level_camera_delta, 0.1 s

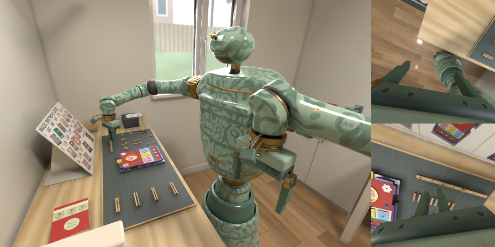R -413 485 917, 0 100 -1, -81 0 59, 20. L 169 305 329, 1 100 1, -56 0 83, 110. Base. Camera 555, 0 39 92, 100 -1 0

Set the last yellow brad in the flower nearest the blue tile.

R470501548500500501503 L500500500 B500500500
